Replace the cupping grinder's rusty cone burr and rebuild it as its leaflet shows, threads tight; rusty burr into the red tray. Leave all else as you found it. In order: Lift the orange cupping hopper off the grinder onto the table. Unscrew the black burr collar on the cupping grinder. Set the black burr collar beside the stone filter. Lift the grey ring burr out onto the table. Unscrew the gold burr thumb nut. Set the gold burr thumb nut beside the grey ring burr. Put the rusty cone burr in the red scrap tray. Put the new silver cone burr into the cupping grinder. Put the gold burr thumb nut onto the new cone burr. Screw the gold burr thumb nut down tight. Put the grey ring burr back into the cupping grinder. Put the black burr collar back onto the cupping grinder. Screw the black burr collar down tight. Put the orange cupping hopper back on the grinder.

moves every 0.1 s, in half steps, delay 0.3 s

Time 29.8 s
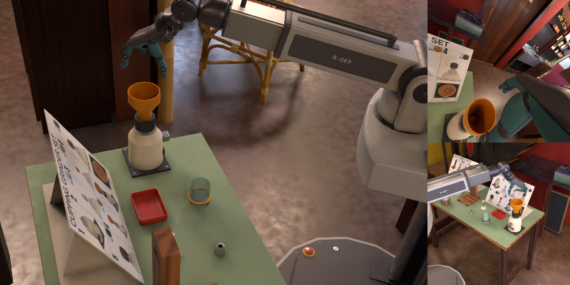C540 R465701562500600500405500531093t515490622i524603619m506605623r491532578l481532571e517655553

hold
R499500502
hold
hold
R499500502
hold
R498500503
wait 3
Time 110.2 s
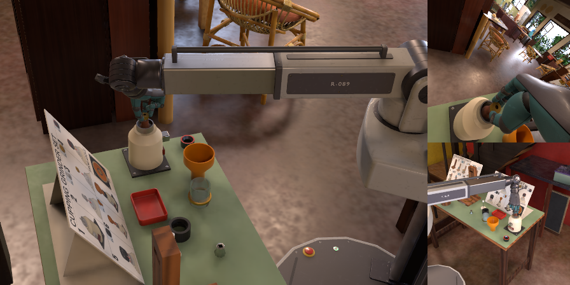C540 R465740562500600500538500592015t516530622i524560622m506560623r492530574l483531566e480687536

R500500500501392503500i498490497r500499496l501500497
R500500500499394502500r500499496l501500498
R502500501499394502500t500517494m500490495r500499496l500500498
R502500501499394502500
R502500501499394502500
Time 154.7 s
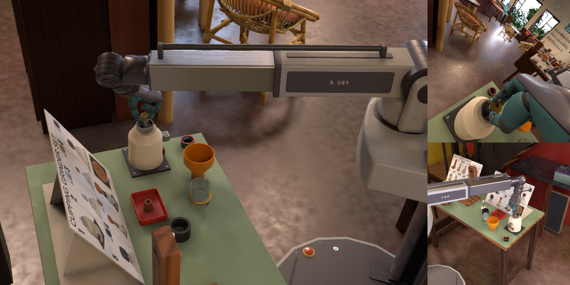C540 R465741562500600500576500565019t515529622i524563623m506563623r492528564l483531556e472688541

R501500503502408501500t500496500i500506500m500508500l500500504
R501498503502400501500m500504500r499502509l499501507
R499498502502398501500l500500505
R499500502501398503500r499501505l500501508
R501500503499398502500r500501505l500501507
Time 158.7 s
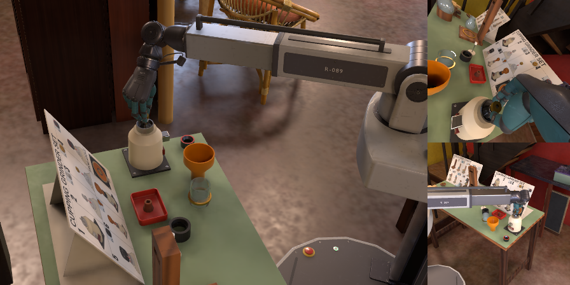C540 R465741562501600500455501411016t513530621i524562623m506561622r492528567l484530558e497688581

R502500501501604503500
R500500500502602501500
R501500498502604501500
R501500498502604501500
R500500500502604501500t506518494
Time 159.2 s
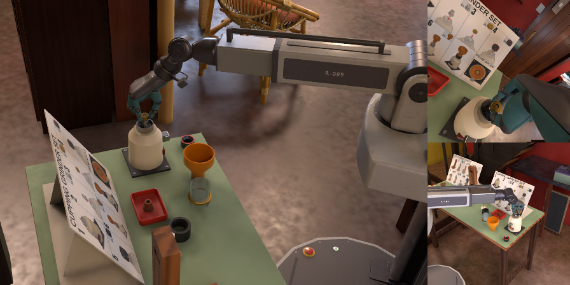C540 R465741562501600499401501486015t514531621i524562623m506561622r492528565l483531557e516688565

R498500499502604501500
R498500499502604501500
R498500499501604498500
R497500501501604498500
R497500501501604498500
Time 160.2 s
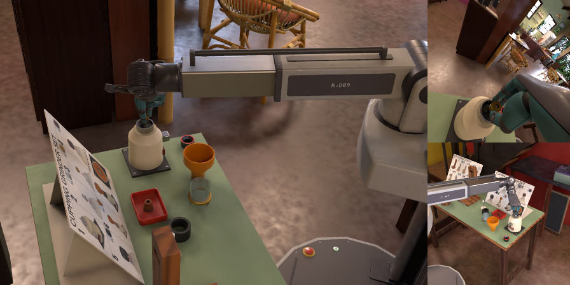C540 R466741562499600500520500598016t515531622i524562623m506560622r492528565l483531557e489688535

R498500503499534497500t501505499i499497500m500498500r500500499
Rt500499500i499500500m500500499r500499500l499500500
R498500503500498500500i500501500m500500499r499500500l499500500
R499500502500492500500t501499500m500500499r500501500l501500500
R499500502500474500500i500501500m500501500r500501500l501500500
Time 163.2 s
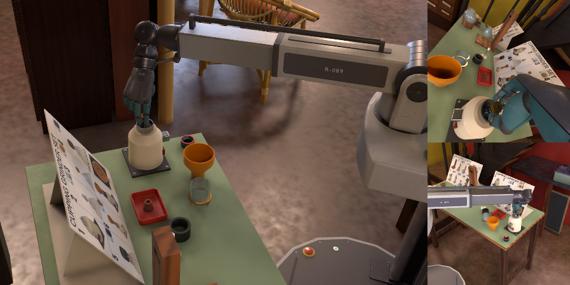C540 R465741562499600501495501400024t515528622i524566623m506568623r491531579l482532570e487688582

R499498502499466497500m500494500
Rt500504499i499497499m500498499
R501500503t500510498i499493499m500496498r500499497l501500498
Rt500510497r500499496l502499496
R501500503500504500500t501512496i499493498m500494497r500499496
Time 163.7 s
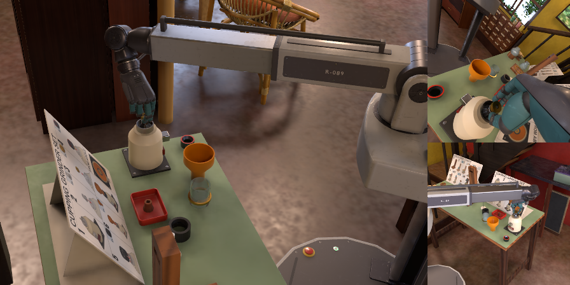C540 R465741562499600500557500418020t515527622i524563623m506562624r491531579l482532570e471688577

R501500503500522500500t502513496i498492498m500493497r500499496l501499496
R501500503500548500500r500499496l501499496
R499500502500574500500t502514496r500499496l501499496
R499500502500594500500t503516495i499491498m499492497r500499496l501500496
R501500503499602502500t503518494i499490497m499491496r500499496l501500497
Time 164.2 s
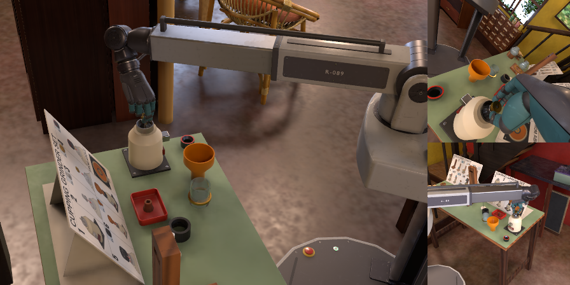C540 R465741562500600500552500415016t515530621i524561623m506561623r491530575l483531565e472689578

R502500501499602502500t503518493i498489497m500490496r500499496l500500498
R500500500499604502500r500499496l500500498
R499500502499604502500r500500496
R501500503499604502500
R500500500499604502500t504518494r500500497l500501499
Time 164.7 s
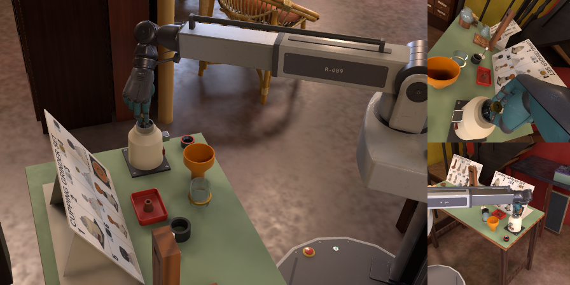C540 R465741562501600501473501404015t514530622i524561622m506561623r492529569l484530559e492688582

R500500500501604503500
R502500501502604501500
R502500501502604501500t505519493r500501497
R500500500502604501500
R500500500502604501500
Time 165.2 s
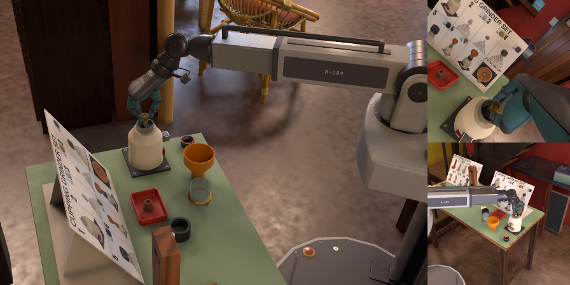C540 R465741562501600500405501467015t514530621i524561622m507561623r492528565l483531557e513688569

R500500500502602501500
R500500500502604501500
R500500500502604501500
R498500499503604499500
R497500501501604498500
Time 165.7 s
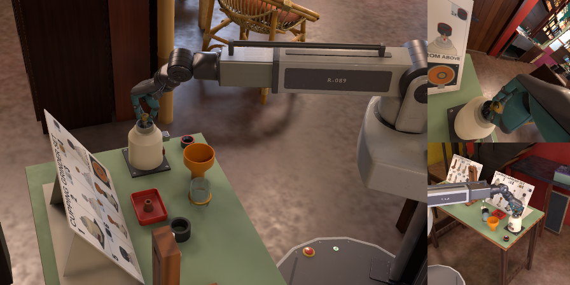C540 R465741562501600499419501558015t515531621i524561623m507561623r492529564l483531556e514688547

R497500501501604498500
R497500501501604498500
R497500501499604497500
R497500501498600499500
R497500501499584497500
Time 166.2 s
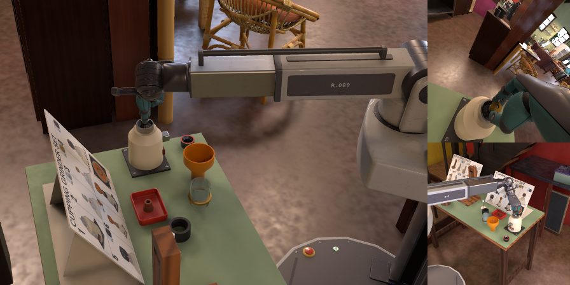C540 R465741562499600500502500600015t515530621i524561623m507561623r492529564l483531556e494689535

R499498502499562497500t503514496i499492498m499492497r500500499
R499498502498534499500t501505499i500497499m500498499
R499500502t500499500i500501500m500501500r499500500l499500500
R499500502500500500500r499500500l499500500
R499500502500492500500i499501500m500501500r500500499l501500500
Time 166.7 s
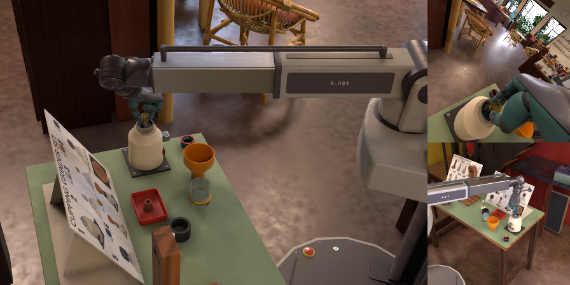C540 R466741562500600500573500568016t515530621i524561623m507561623r492529564l483531556e473689540

R499500502500474500500t501499500r501500500l501500500
R499500502500452500500t501497500i500503500m500503500
R499500502500426500500t500494500i500507500m500509499r500500503l500500502
R499500502500408500500i500507500m500509499r499499506l500500508
R501498503502402501500t500498500i500504500m500505499r499501509l500499508
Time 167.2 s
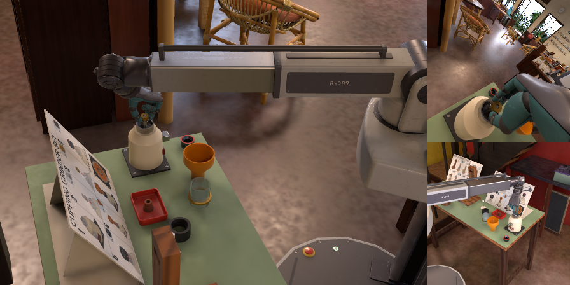C540 R465741562499600500571500571020t515529622i524564623m507564623r492529564l483531556e473689539

R501498503502398501500l500500506
R500500500499398502500m500499500
R499500502499398502500r500501503l500501502
R501500503501398503500r500501503l500501502
R501500503501398503500r500501504l500502506
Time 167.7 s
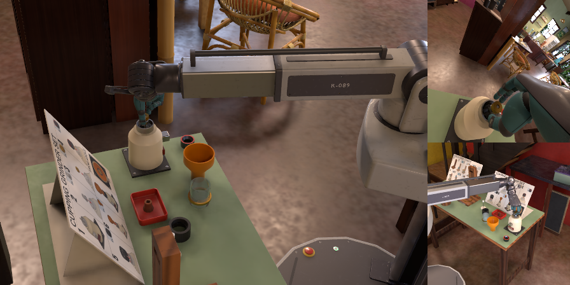C540 R465741562501600500496500600033t515524622i524571623m507572622r492529573l482530564e494689535

R502500501499396502500l500501505
R501498503499398502500
R500498504496398502500
R500500504496398502500
R498500503497398501500
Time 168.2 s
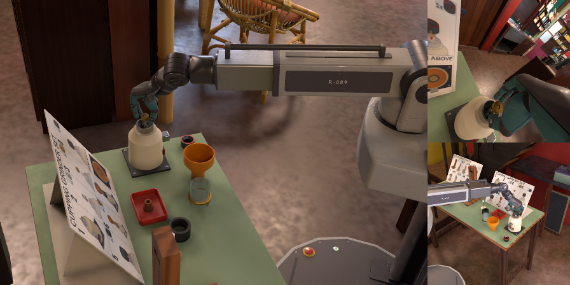C540 R465742562501600501416501554032t515524622i524571623m507572622r492531578l482532569e514688547

R499500502497398501500
R499498502497398501500
R499498502496398500500
R499498502496398500500
R499498502497398498500t500501500i500499500
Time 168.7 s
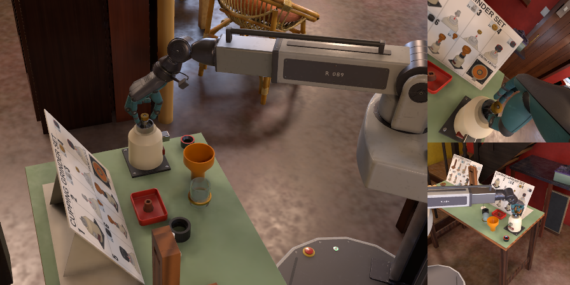C540 R465742562501600502407501463032t515524622i524571623m507572622r492531578l482532570e513688569

R499500502497398498500t500504500i500496500m500496500
R499500502499396497500t500504500
R499498502499398497500t500504500i500496500m500496500
R499496502499400497500t500504500i500496500m500496500
R499498502499416497500i500496500m500496500
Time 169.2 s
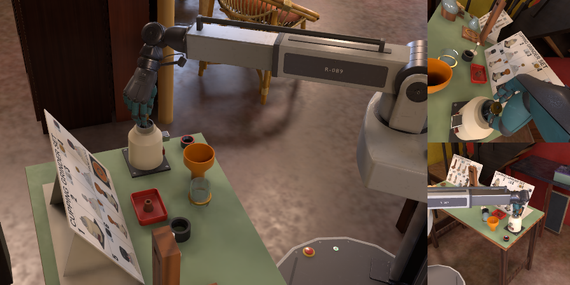C540 R465742562499600501476500403030t515525622i524569623m507571622r492531578l482532570e493689582

R499498502499438497500t499499500i500496499m500496500
R499498502499466497500i500495499m500496500
Ri500501500m500496500
Rm500496500
Rt501506499i499500500m499499499r500500499
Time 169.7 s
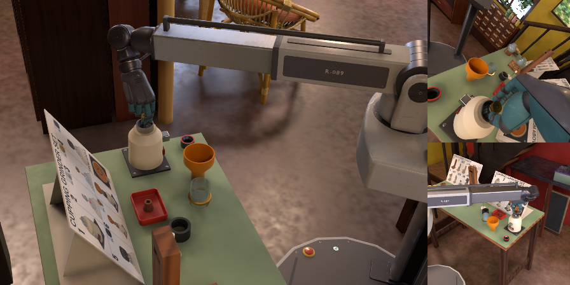C540 R465741562498600500554501416020t516529622i524563623m507564622r492531578l482532570e472689578

R501500503t501510497i499497499m499497498r500499496l501499497
R501500503501504498500l502499496
R501500503500510500500t501509497i499496499m500495498r500499496
R502500501500528500500t501510497i499495499m500494498r500499496l501499496
R500500500500548500500t502512497i499494499m500493498r500499496l501499496
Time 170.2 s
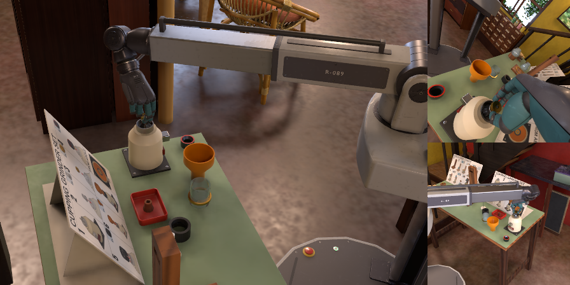C540 R465741562500600500557500418017t515530621i524563622m506562622r492531577l482531568e471689577

R500500500500572500500t502513496i499494499m500493497r500499496l501499496
R501500503499592502500t502516495i499493499m500492497r500499496l501500496
R501500503499602502500t502518494i499492498r500499496
R500500500499602502500m499491497r500499496l500500498
R500500500499602502500m499491496r500499496l500500498
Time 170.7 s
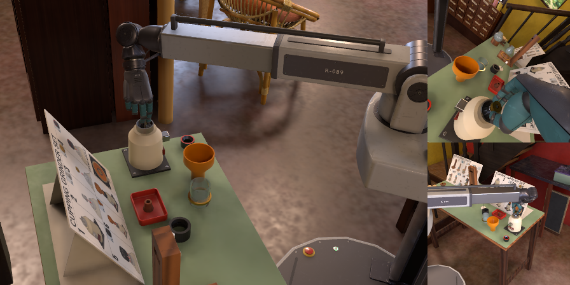C540 R465742562500600501517501401016t515530621i523562623m506561622r492529571l484530562e478689581

R500500500499602502500t503518493r500500496
R500500500499602502500
R500500500499604502500r500500497l500501499
R500500500502602501500
R500500500502602501500
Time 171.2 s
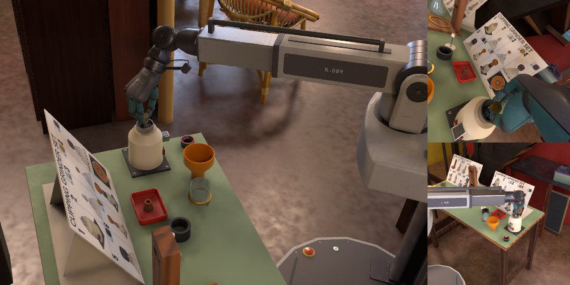C540 R465742562501600500429501429016t514530621i524561622m506561622r492528566l483530558e503689578

R500500500502604501500
R500500500502602501500
R500500500502600501500
R498500499502602501500
R497500501503604499500
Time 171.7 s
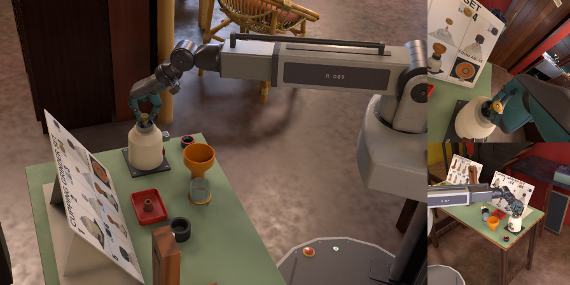C540 R465742562501600499401501517015t514531621i524562623m506561622r492528565l483531556e517688560

R499500502503602499500
R499500502503602499500
R497500501501602498500
R497500501501604498500
R499500502501604498500
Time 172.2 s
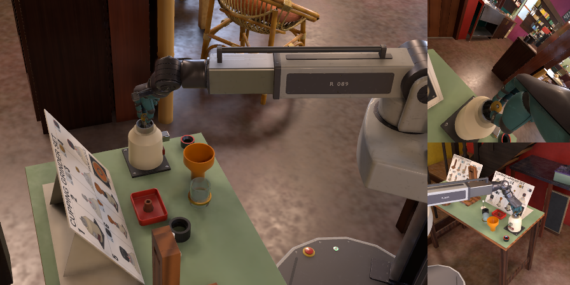C540 R465742562499600499456501590015t514531621i524562623m506562622r492528565l483531556e508688540

R499500502499602497500
R499500502499600497500
R499500502500584496500
R499498502499562497500t503513496i499493498m500493497r500501499
R499498502498532499500t501504499i500498499m500498499r500500499
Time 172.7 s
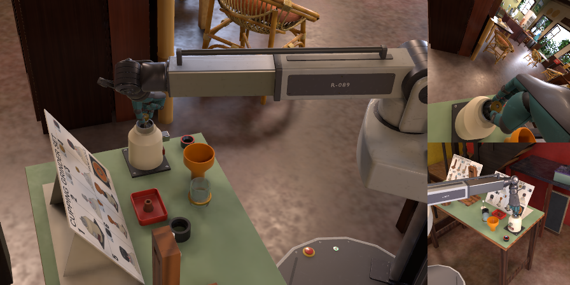C540 R465742562498600500539501592015t514531621i524562623m506561622r492528565l483531556e484689536

R499500502t500499500i500501500m500501500r500499500
R499500502499498497500r500499500
R499500502499492497500t500499500i500501500
R499500502500474500500m500501500
R499500502499452502500t500497500i500503500m500503500
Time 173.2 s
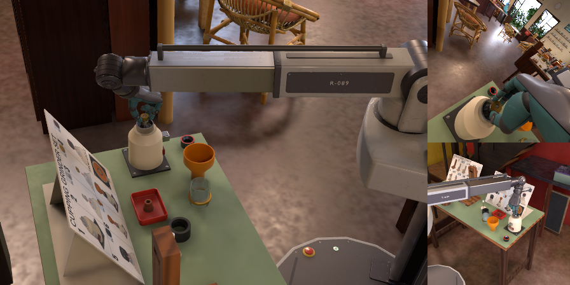C540 R465742562499600500576500564018t514530621i524564623m506563623r492528565l483531556e472689541

R501500503500428500500t500495500i500506500m500508500r500500503l500499504
R501500503500408500500m500508499r499502508l500500505
R501498503502400501500m500505500r499502506l499501509
R499498502501398503500m500501500r499501504
R499500502499398502500t501500501r500501503l500500503
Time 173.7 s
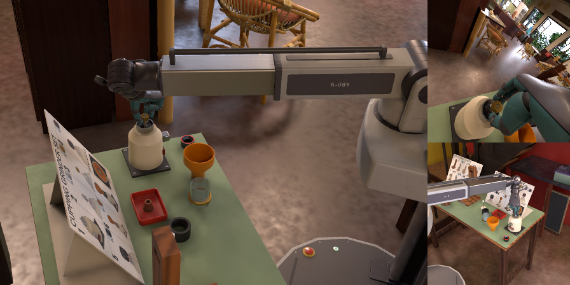C540 R465742562500600500542500591028t514526621i524568623m506569623r492527567l483530558e479689536

R501500503501398503500i500501500r500501503l500500505
R502500501501398503500r500501503
R502500501499398502500r500501503l500502505
R501500503499398502500r500501502l500501502
R500498504499398502500l500501502
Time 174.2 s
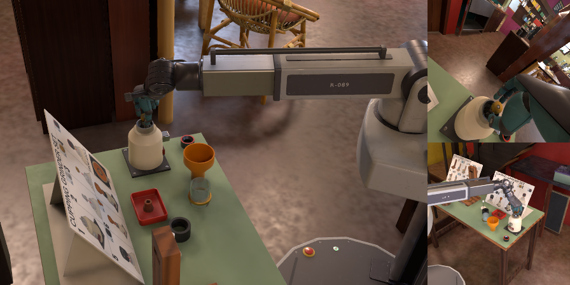C540 R465742562501600500451500587032t515524622i524571623m506572622r492530575l482531567e504689538

R500498504499398502500
R499500502496398502500
R499500502496398502500
R498500503497396501500
R498498503497398501500
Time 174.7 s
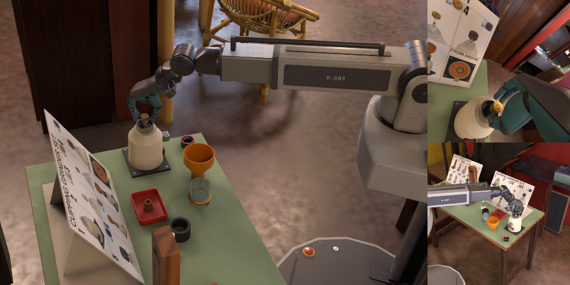C540 R465742562501600501401501510032t515524622i524571623m506571622r492531578l482532570e517688556

R499498502496398500500
R499500502497396498500
R499500502498398499500t500502500
R499498502498398499500t500506500i500498501m500496501
R501498503497396498500
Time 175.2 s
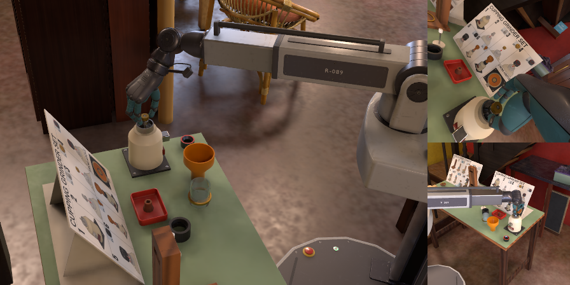C540 R465742562500600501434501425032t515525622i524571623m506571622r492531578l482532571e507689576

R499498502498398496500t500505500i499496500m500495500
R499498502499402497500t500500499i499493500m500494500
R499498502499418497500i500492499m500494499
R499498502499436497500i500493499m500494500
R499498502499464497500t499500500i500495499m500495500
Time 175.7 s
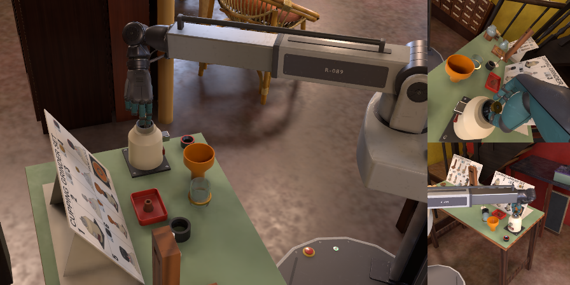C540 R465742562499600500523501403023t516529623i524568623m506567623r492531578l482532571e482689582

Rt500505499i499498500m500498499l501500500
Rt501513496i499495499m500496497r500499496l501500497
Rt502519494i498491498m500492496l502499496
R499500502501504498500t502522492i498488497m499489495r500499496l502499496
R502500501500516500500t504529487i497484495m499485493r500499496l502499496
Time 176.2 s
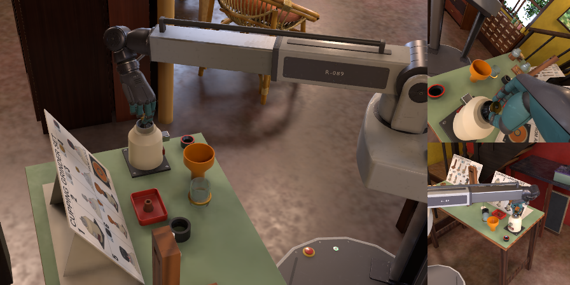C540 R465742562499600499558500419018t515529622i524563623m506562623r492531578l482532570e471689577

R502500501500534500500t504530486i497484495r500499496l501499496
R499500502500556500500t505532485i497481494m500484492r500499496l501499496
R499500502500572500500r500499496l501499496
R502500501500582500500r500499496l501500497
R501500503499588502500r500499496
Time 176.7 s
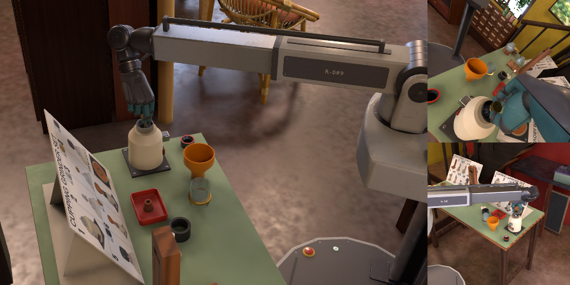C540 R465742562500600500542500409015t515531621i523562623m505560622r492529572l483530563e473689579

R501500503499590502500t505533484i498483495r500499496l500501499
R501500503499588502500
R501500503499588502500r500500497l500501499
R502500501499590502500
R500500500500590500500
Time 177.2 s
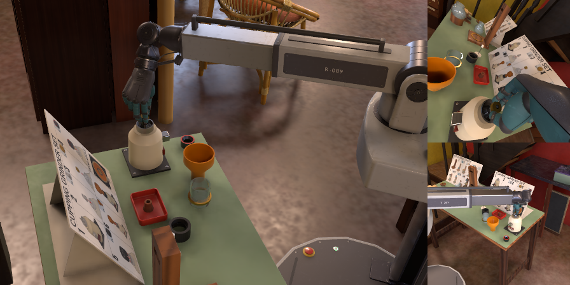C540 R465742562501600500467500406014t515530622i525560622m507560622r492528567l484530559e492689582

R500500500500590500500t508533484r499501498l500500499
R502500501501590503500
R502500501501588503500
R500500500502588501500
R501500498502588501500
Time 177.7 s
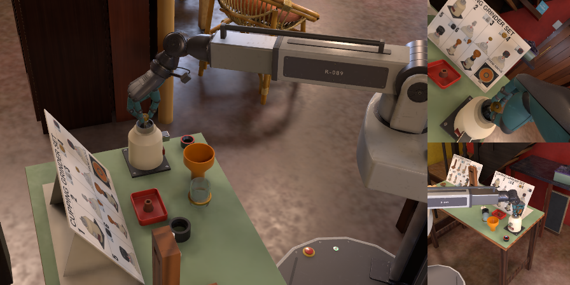C540 R465742562501600500408501461014t513531622i526559622m507560622r492528565l483531557e511689572

R501500498502590501500
R500500500500588500500t509533483r500500498
R498500499500580500500
R498500499502570501500
R498500499502554501500
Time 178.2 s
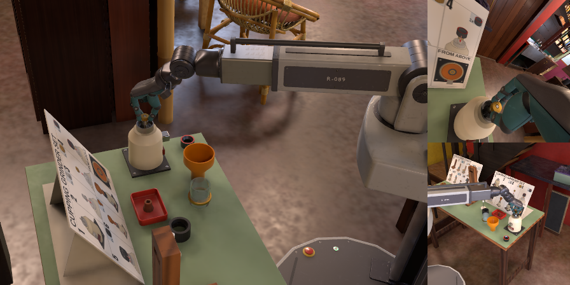C540 R465742562500600499409501541014t513531621i526559622m507560622r492529565l483531556e517689554

R498500499502540501500
R498500499501534498500t510534483i495483494l501500501
R498500499501532498500
R497500501500532500500
R497500501500534500500
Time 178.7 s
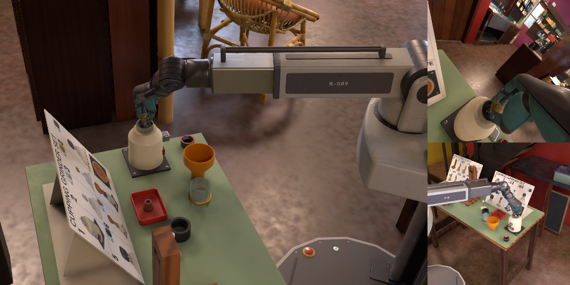C540 R465742562499600500441500581014t513531621i526559622m507560622r492529564l483531556e510689542

R498500499500534500500t512533483
R497500501500530500500
R497500501498524499500
R497500501499516497500
R497500501501512498500
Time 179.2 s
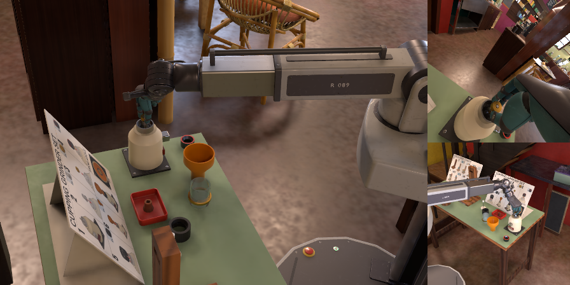C540 R465742562499600500468500595014t515531621i525560622m507561623r492529564l483531556e504689537

R499500502500512500500
R499500502500496500500
hold
hold
R499500502
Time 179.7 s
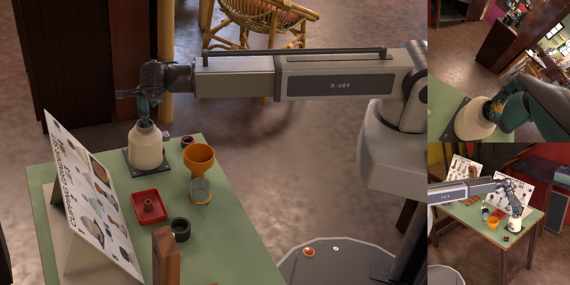C540 R465742562500600500480500598014t516531621i525560622m507561623r492529564l483531556e499689536

hold
Rt506521492i497489497m498489496r500500499
Rt501504499i499498499m500498499r500500499l500500501
Rt500499500i500501500m501500500r499500500l499500500
Rm501501500r499500500l501500500
Rt501500499r500500499l501500500
Rt501500499i500501500m500501499r501500500
Rt501497499i500504500m500504499
